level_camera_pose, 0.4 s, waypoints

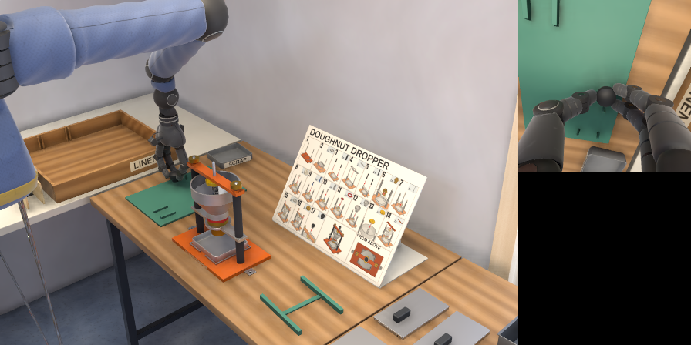R -306 984 1820, 0 100 0, -72 0 69, 23, tips 0 -23 176, 15 23 178, -15 22 178. Base. Camera 1036, -2 48 88, 100 3 0
R423746705500600500428500569023t500500500i500500500m500500500 B500500500

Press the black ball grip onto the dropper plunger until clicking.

R431731695500600500428500569009t500533484i500474489m500474489
